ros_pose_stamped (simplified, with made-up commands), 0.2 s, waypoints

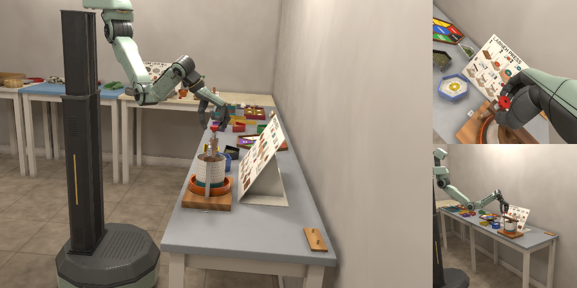R 589 -442 254, 0 0 -100, 98 19 0, 41, tips 19 28 149, 32 87 150, 8 88 151, -14 48 80. Base. Camera 675 -1939 632, -4 96 -29, 100 6 5
pose: {position: {x: 0.5889, y: -0.4419, z: 0.2539}, orientation: {x: -0.637, y: -0.771, z: -0.001, w: 0.001}}
gripper: {position: 0.0405}
thumb: {thumb_x: 0.0194, thumb_y: 0.0277, thumb_z: 0.1486}
index: {index_x: 0.0316, index_y: 0.0867, index_z: 0.1503}
middle: {middle_x: 0.0081, middle_y: 0.0880, middle_z: 0.1508}
ring: {ring_x: -0.0136, ring_y: 0.0485, ring_z: 0.0798}
base: {forward: 0.0000, left: 0.0000, turn_left: 0.000}

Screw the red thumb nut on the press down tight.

pose: {position: {x: 0.5875, y: -0.4434, z: 0.2542}, orientation: {x: -0.639, y: -0.770, z: 0.000, w: -0.001}}
gripper: {position: 0.0362}
thumb: {thumb_x: 0.0192, thumb_y: 0.0277, thumb_z: 0.1486}
index: {index_x: 0.0306, index_y: 0.0836, index_z: 0.1493}
middle: {middle_x: 0.0081, middle_y: 0.0820, middle_z: 0.1488}
ring: {ring_x: -0.0136, ring_y: 0.0485, ring_z: 0.0799}
base: {forward: -0.0001, left: 0.0000, turn_left: 0.000}
